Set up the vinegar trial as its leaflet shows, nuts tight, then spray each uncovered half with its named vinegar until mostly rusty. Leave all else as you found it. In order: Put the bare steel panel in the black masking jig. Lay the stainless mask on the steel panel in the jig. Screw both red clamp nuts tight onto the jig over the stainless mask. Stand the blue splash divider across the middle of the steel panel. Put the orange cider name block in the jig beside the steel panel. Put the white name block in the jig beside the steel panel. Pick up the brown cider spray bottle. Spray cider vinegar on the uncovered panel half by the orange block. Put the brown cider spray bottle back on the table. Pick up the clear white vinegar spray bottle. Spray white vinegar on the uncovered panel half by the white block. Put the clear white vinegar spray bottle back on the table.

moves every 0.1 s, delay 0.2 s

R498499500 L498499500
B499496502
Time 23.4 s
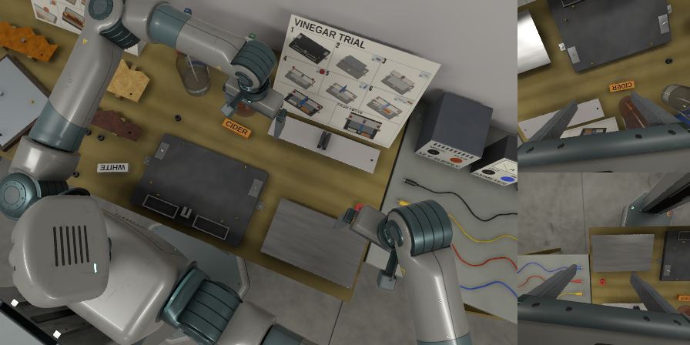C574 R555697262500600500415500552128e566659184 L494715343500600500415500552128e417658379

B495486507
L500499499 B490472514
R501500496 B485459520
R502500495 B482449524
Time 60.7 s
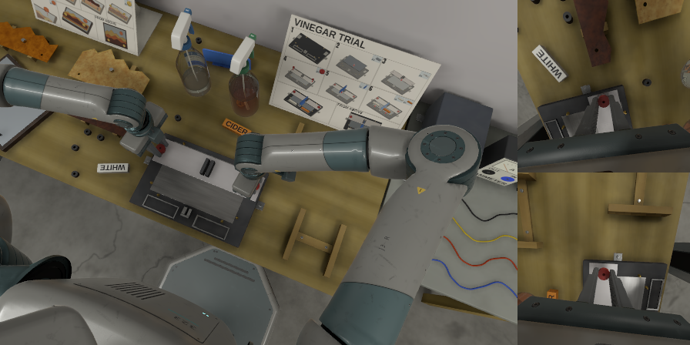C574 R494734304501600500453500412025e568631287 L424739333500600501548499588025e342651334

R500505498
R500506499
R500506499
R500506499
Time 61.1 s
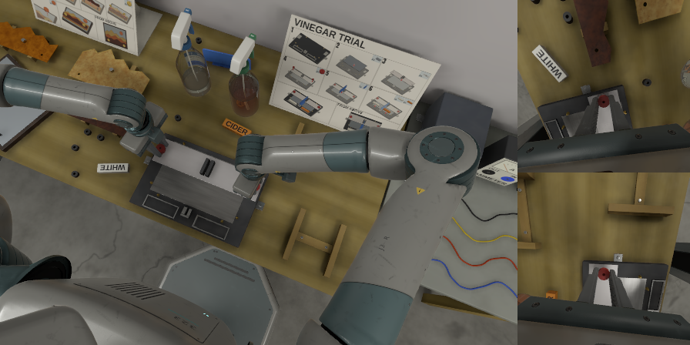C574 R494736304501600500453500412025e568632286 L424739333500600501548499588025e342651334

R500506498
R500505498
R500505498
R500504498
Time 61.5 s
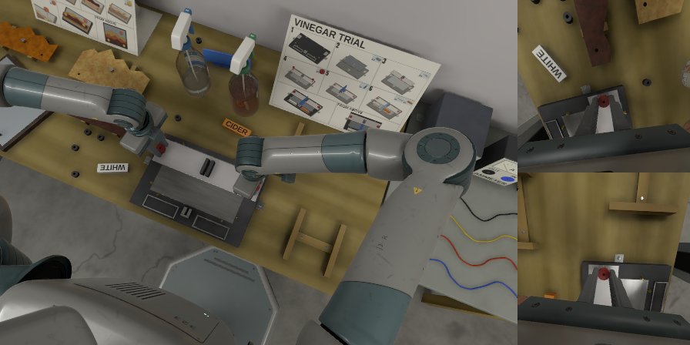C574 R494738304501600500453500412025e568634287 L424739333500600501548499588025e342651334

R500499499 L500499499
R500499498
hold
hold
hold
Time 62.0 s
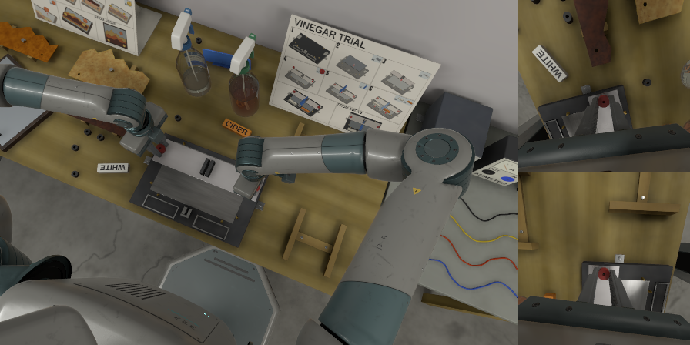C574 R494739304501600500453500412025e568635287 L424739333500600501548499588025e342651334

hold
R499499498500523501500 L500499499500523500500
R499499498500546501500 L500499499500547500500
R499499498500564501500 L500499499500564501500e504490505
R499499498500570500500 L500499499500569501500
R499499498500571500500 L500499499500570501500e506488506
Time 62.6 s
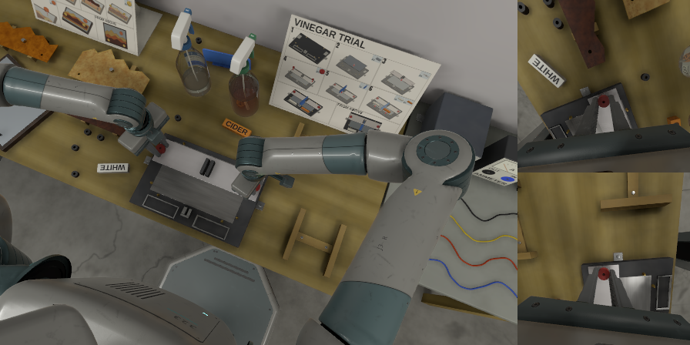C574 R494739304501600500435500424025e569637286 L424739333500600501566499575025e342651334

R499499498500571500500 L500499499500571501500
R499499498500571500500e505519493 L500499499501571501500e507487506
R499499498500571500500 L500499499501571501500
R499499498500571500500 L500499499501570502500
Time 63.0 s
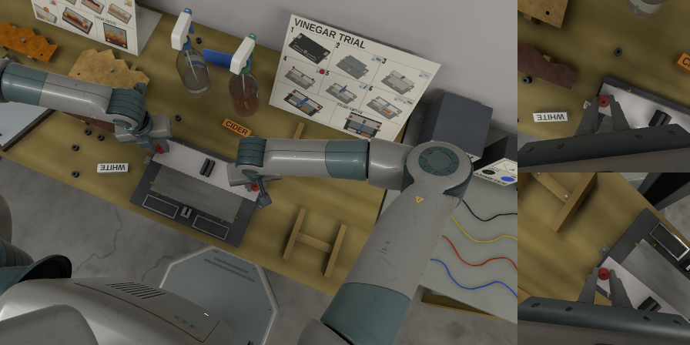C574 R494739304501600500400501496025e571644284 L424739333501600501600499503025e343647335

R499499498500571500500 L500499499501570502500e509489507
R499499498500571500500 L500499499502570502500
R499499498500571500500e502520493 L500499499502570502500e510487507
R499499498500571500500 L500499499502570502500
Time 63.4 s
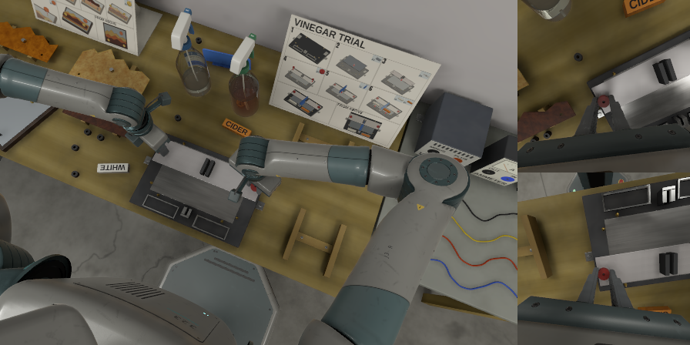C574 R494739304500600500430501572025e572650281 L424739333501600500569499428025e344643336

R499499498500571500500 L500499499502570501500e510488506
R499499498500571500500 L501499499502571501500
R499499498500571500500 L501499499502571501500e508488506
R499499498500571500500 L501499499502571501500e508487506
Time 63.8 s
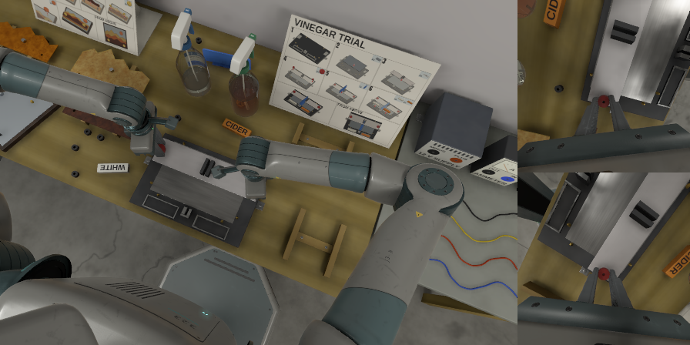C574 R494739304500600500506500600025e573657278 L424739333500600500493500400025e346639338

R499499498500571500500 L501499499501570500500
R499499498500571500500 L501499498501570500500e508486505
R499499498500571500500e497523492 L500499498501570500500
R499499498500571500500 L500499498501570501500
